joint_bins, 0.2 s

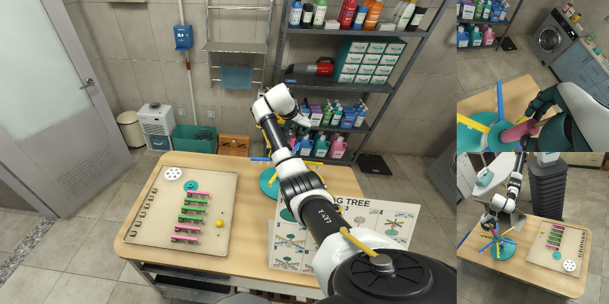R joints 43 30 63 -15 -103 76, 487 -585 297, 0 0 -100, -18 -98 0, 26, tips 14 25 124, 24 66 125, 6 66 125, -10 43 56, -22 42 51. Torso joints 440. Base. Head -30 42. Camera 67 -47 790, 64 -37 -67, -50 -87 0

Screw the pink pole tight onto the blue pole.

99 149 168 174 150 78 75 128 128 128 128 129 128 128 128 128 128 128 130 128 128 128 128 128 128 128 128 128
